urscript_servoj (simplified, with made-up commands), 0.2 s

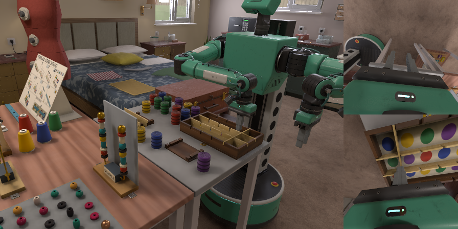R joints 83 -11 -91 85 83 -90 92, 440 217 91, 0 0 -100, 6 -100 0, 0. L joints 90 87 -88 115 91 -92 -58, 450 492 150, 0 0 -100, 100 6 0, 32. Torso joints 549. Base. Camera 1320 802 591, -58 -70 -41, -78 63 4
right: servoj([1.4545, -0.1886, -1.5821, 1.4883, 1.4538, -1.5707, 1.6133])
right: rq_move(255)
left: servoj([1.5696, 1.5167, -1.5357, 2.0140, 1.5813, -1.5975, -1.0085])
left: rq_move(181)
set_torso([0.549])
set_base([0.000, 0.000, 0.0000])

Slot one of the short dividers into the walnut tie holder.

right: servoj([1.4392, -0.1874, -1.5957, 1.4872, 1.4397, -1.5590, 1.6122])
set_base([0.000, 0.000, -0.0001])
